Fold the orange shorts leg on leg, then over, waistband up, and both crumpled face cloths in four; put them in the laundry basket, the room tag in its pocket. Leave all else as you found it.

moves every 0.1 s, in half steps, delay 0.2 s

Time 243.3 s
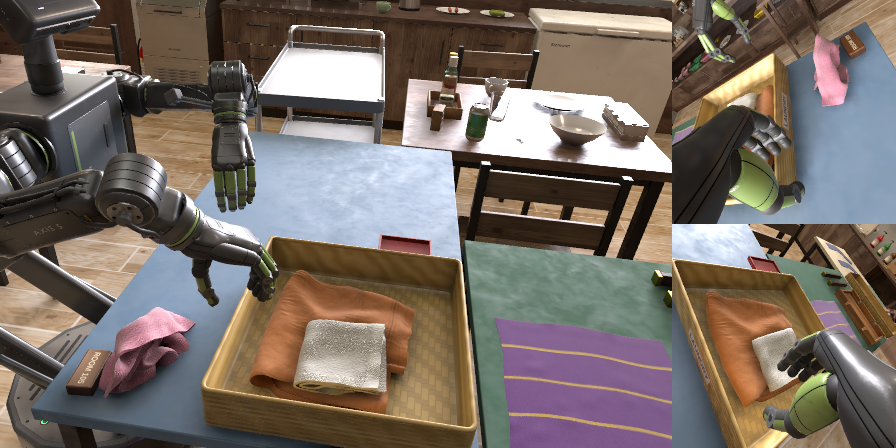C531 R465618397503600503585496553045t515517624i521577625m504578625r488579622l473580609e377596394 L451621473500600501484499599041t515481624i521425625m504425625r488424622l472423609e444604566

R462502490501470499500t500501500i500499500r500499500l500499500
R462502490501470499500t500501500i500499500m500499500
R462500490501470499500r500499500l500499500
R462500490501468499500t500506500i500497500m500498500r500499500
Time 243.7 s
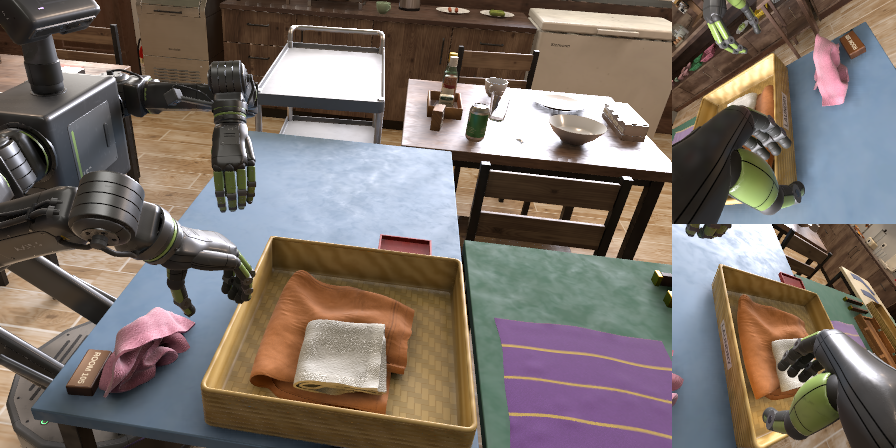C531 R458619394504600505571494570045t515517624i521577625m504577625r488578622l473580609e375598393 L451621473500600501484499599041t515481624i521425625m504425625r488424622l472423609e444604566

R462500490501470499500t500501500i500499500m499500500r500498500l500499500
R463500488501470499500m500499500r500499500
R463502488501470499500r500499500l500499500
R466502491501472499500
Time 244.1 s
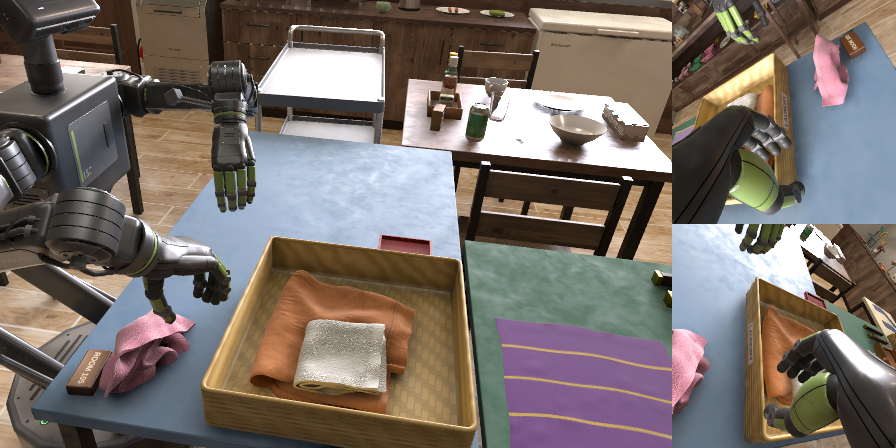C531 R450619391504600507553492585042t515519624i521575625m504576625r488576622l473579609e375599393 L451621473500600501484499599041t515481624i521425625m504425625r488424622l472423609e444604566

R472500494500478500500
R477498497500484500500
R486498500500490500500
hold
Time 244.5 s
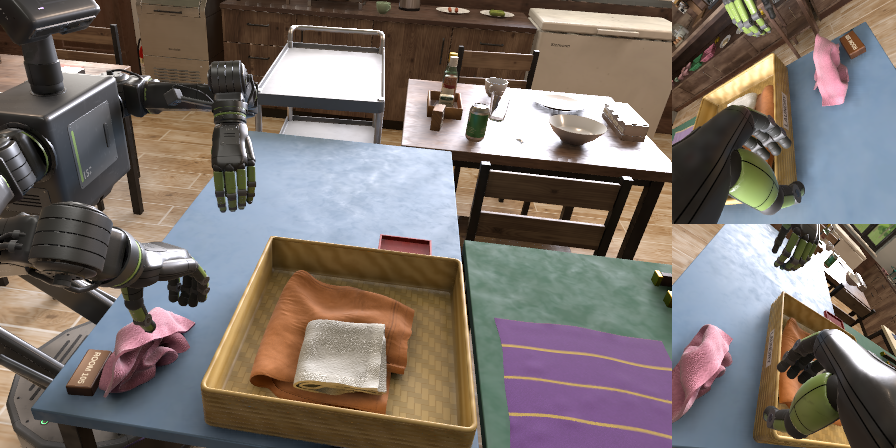C531 R444620389504600508537491592043t515518624i521576625m504575625r488576622l472578609e375599393 L451621473500600501484499599041t515481624i521425625m504425625r488424622l472423609e444604566

R496498501
R499498501
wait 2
R497496503500502500500 L497500500
R497496500500506500500 L496502496497500500500
R494498497500514500500 L494506489
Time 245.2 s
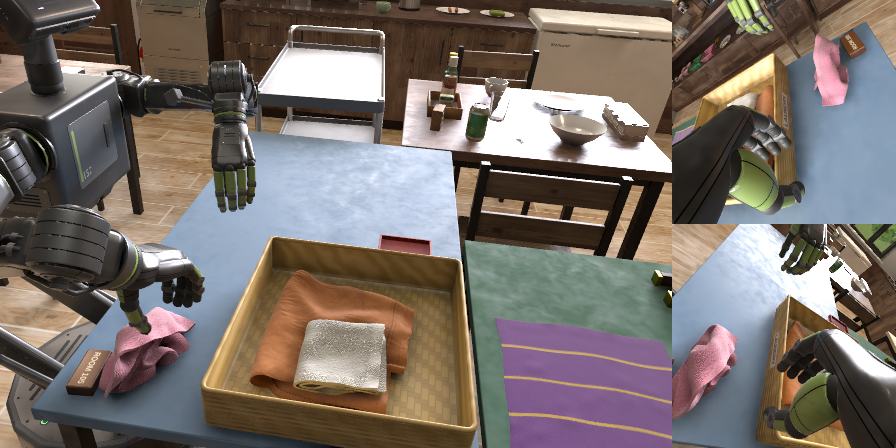C531 R443620389503600508536491593043t515518624i521576625m504575625r488576622l472578609e375599393 L451621473500600501484499599041t515481624i521425625m504425625r488424622l472423609e444604566

R494498494500522500500 L493510482496498499500e499500490
R493498493500526500500 L493512476496496499500
R493498493499530499500 L493512473496498499500
R493498493499532499500 L493514473494498500500
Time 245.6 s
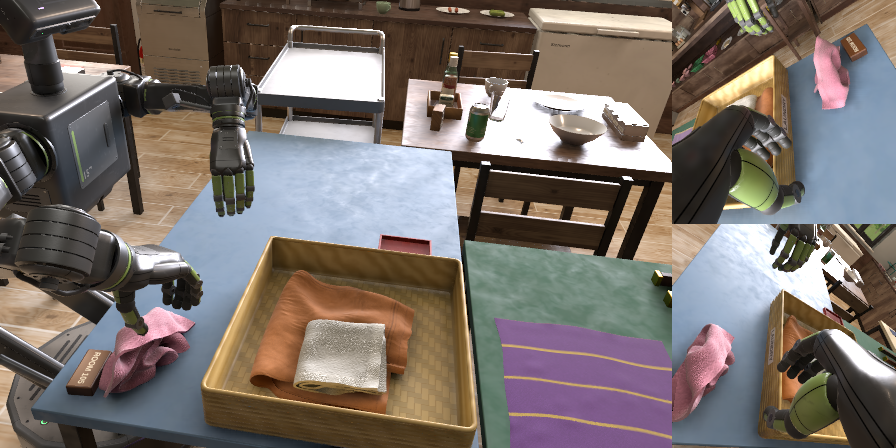C531 R443620388504600508547491588043t515518624i521576625m504575625r488576622l472578609e371600391 L450623469500600498483502598041t515481624i521425625m504425625r488424622l472423609e444605564

R493498490500530500500 L493514473493498499500
R492498491501530499500 L492514474494498497500
R493498493500530500500 L490516473494496497500e497496486
R492498491500532500500 L492516472494496500500e497486491
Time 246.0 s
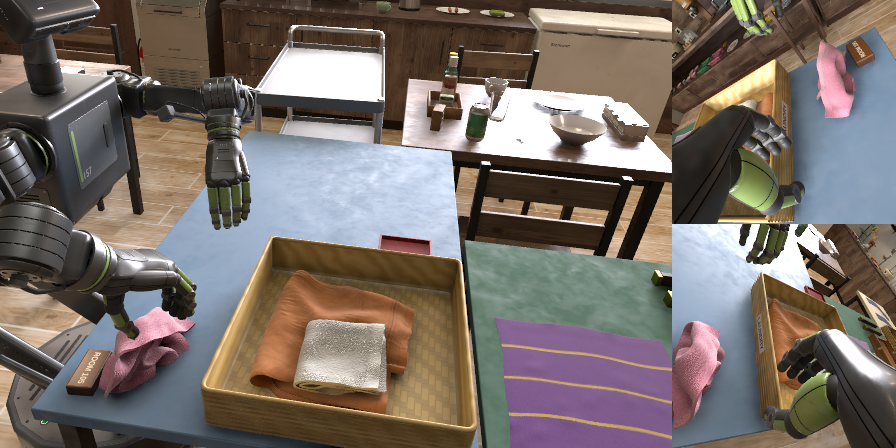C531 R442620385505600507565491575043t515518624i521576625m504575625r488576622l472578609e363602390 L449627463501600494481506598041t515481624i521425625m504425625r488424622l472423609e443607561

R493498493500532500500 L493514473494498500500e496480484
R492500491500530500500 L493514473493498499500e496482487
R493498490500530500500 L493514473e494480486
R494496491500530497500 L493510473494498497500e494480483
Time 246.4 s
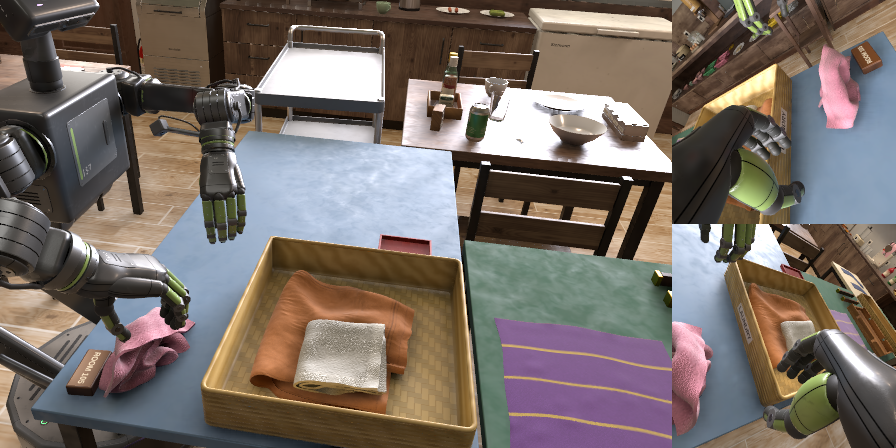C531 R440621383507600505581492558043t515518624i521576625m504575625r488576622l472578609e356604389 L448631456502600491479509597041t515481624i521425625m504425625r488424622l472423609e443604559

R493500493499532499500 L492516474493496499500e494484483
R493498493500532500500 L492514472e492480480
R493498493500530500500 L493514473496498499500e492490477
R494498491500526500500 L493512476496498499500e493502479
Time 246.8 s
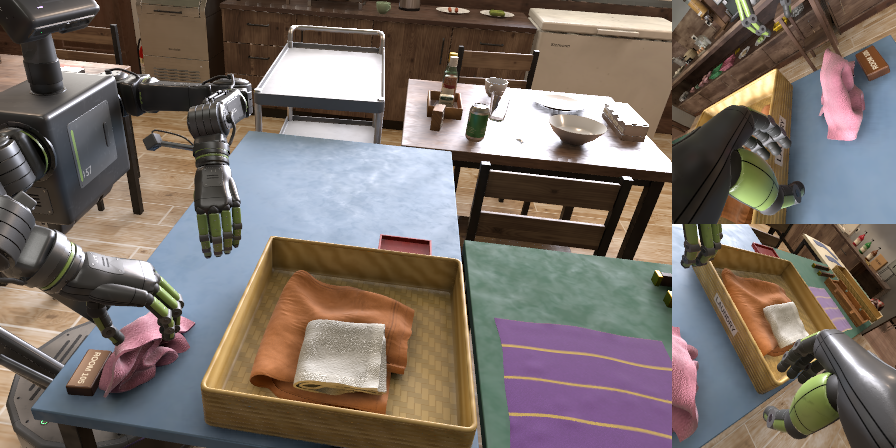C531 R439621381508600503592491537043t515518624i521576625m504575625r488576622l472578609e350606389 L447634450503599487477513596041t515481624i521425625m504425625r488424622l472423609e441599556

R494496494500524500500 L492510480494498500500
R496496499500518500500 L496508487496498499500
R497496500499510499500 L499504493
R497498500
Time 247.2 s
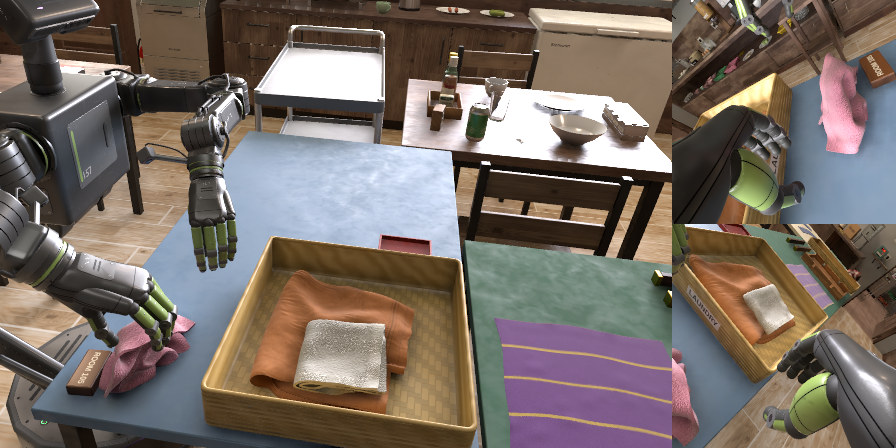C531 R438621379508600502598491519043t515518624i521576625m504575625r488576622l472578609e346607389 L446637444504599484476516596041t515481624i521425625m504425625r488424622l472423609e441600552

L497498500
R499498501500500500500
hold
hold
